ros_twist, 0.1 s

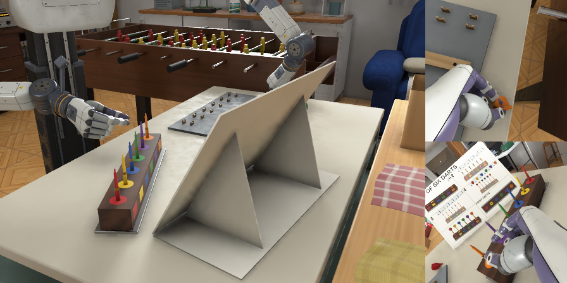R 411 -16 105, 44 85 -28, 89 -46 0, 7, tips 15 31 124, 15 63 126, 7 43 74, -10 40 66, -22 39 59. L 300 681 22, -21 62 -76, 52 73 44, 0, tips 15 -37 124, 17 -53 126, 7 -43 71, -10 -40 63, -21 -39 57. Base. Camera 1279 -425 448, -72 57 -40, 62 78 0

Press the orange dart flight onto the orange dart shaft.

right_twist: {linear: {x: 0.000, y: 0.000, z: 0.000}, angular: {x: 0.00, y: 0.00, z: 0.00}}
right_gripper: {position: 0.008}
right_thumb: {thumb_x: 0.000, thumb_y: 0.000, thumb_z: 0.000}
right_index: {index_x: 0.000, index_y: 0.000, index_z: 0.000}
right_middle: {middle_x: 0.000, middle_y: 0.000, middle_z: 0.000}
right_ring: {ring_x: 0.000, ring_y: 0.000, ring_z: 0.000}
right_little: {little_x: 0.000, little_y: 0.000, little_z: 0.000}
left_twist: {linear: {x: 0.000, y: 0.000, z: 0.020}, angular: {x: 0.00, y: 0.00, z: 0.00}}
left_gripper: {position: 0.000}
left_thumb: {thumb_x: 0.000, thumb_y: 0.000, thumb_z: 0.000}
left_index: {index_x: 0.000, index_y: 0.000, index_z: 0.000}
left_middle: {middle_x: 0.000, middle_y: 0.000, middle_z: 0.000}
left_ring: {ring_x: 0.000, ring_y: 0.000, ring_z: 0.000}
left_little: {little_x: -0.003, little_y: 0.000, little_z: -0.015}
cmd_vel: {linear: {x: 0.000, y: 0.000}, angular: {z: 0.00}}
